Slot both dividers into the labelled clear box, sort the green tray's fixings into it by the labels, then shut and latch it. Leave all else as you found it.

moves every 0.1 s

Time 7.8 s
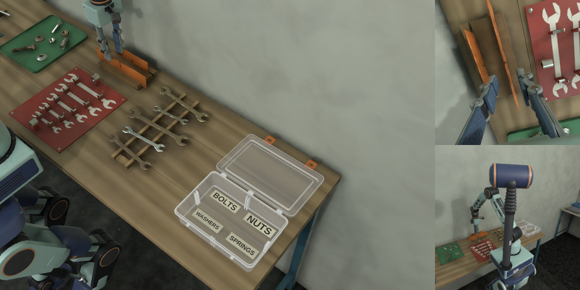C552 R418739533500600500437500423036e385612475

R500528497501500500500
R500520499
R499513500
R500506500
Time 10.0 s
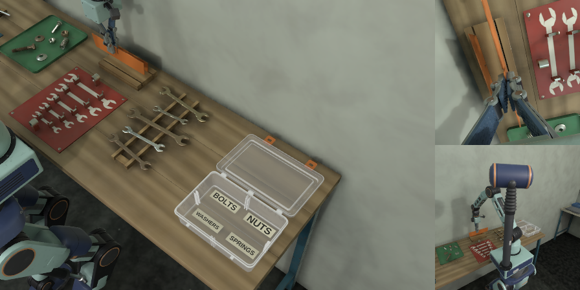C552 R419731531500600501437501422001e384610472

R520475468
R526488458499500501500
R527496455
R528500455
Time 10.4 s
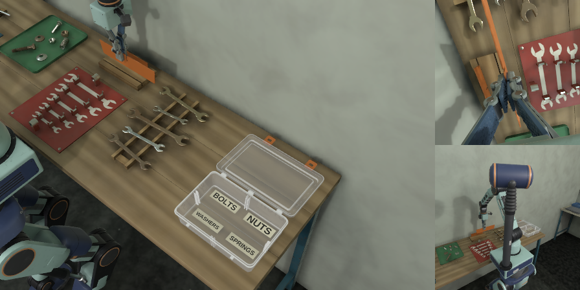C552 R430726513499600500437500422001e385604461

R528500454
R528500454
R528500454
R528500455e511497481
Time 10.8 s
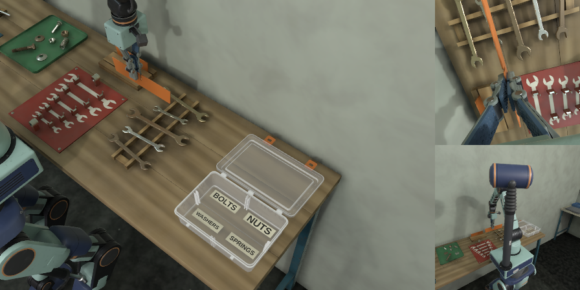C552 R443726493499600500437500422001e389601453

R528500455
R528500454
R528500453
R528500454
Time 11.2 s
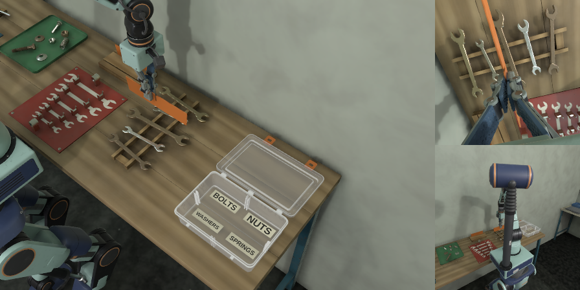C552 R455726473500600500437500422001e394601445

R528500455499501500500
R528500454
R528500455
R528500454
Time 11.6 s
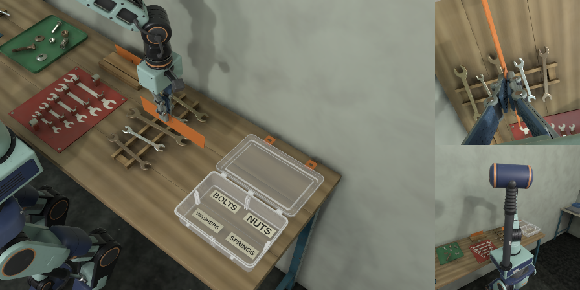C552 R467726454499600500436500423001e400602440

R528500454
R528500455
R528500454
R528500454
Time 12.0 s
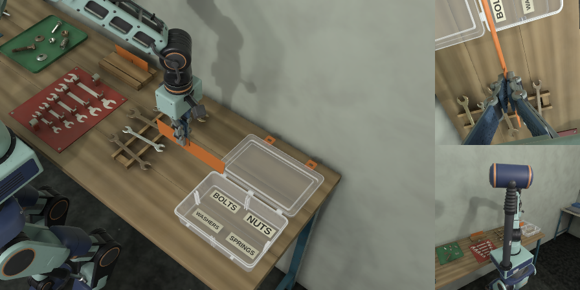C552 R480726434499600500436499423001e408605435

R528500455
R528500455
R528500454
R527500455
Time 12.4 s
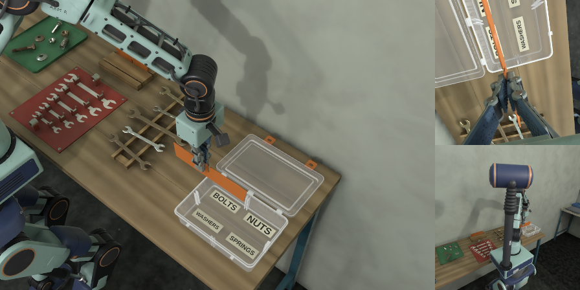C552 R492726414499600500436499423001e417611428

R527500455
R526502457
R523505462
R515512475
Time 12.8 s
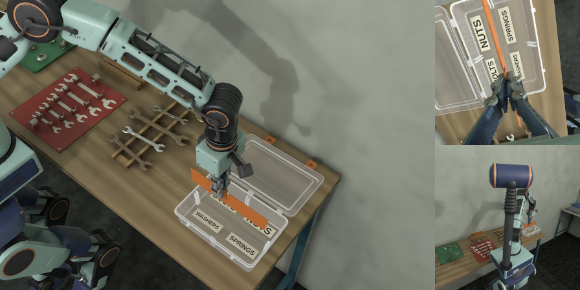C552 R502727397499600500436500423001e426619420

R507516489
R502511498
R501503500
R500500500
hold
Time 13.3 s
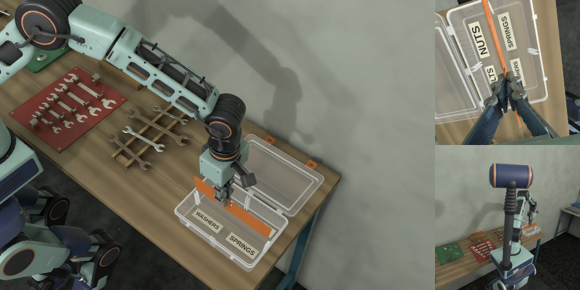C552 R504731395500600500436500423001e429622418

hold
R500502500
R500505501
R500506501
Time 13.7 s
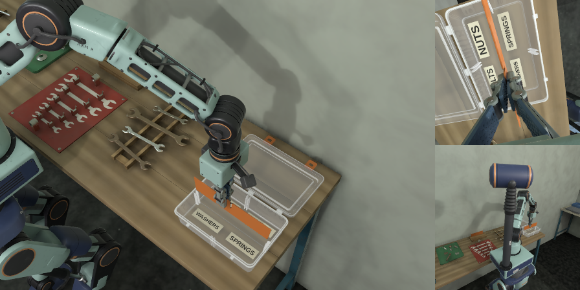C552 R504733395500600500436500423001e429622418

R500506501
R500506501501500500500
R500506501
R500505500
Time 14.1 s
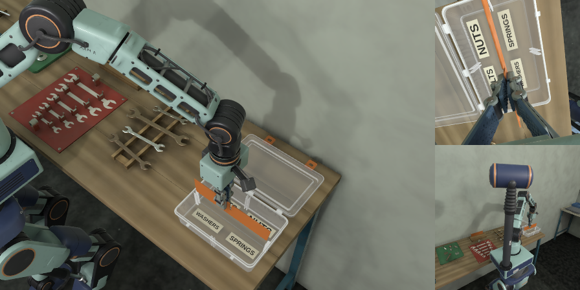C552 R504735396500600501436500423001e430623418

R500505500
R500506500
R500506501
R500506501
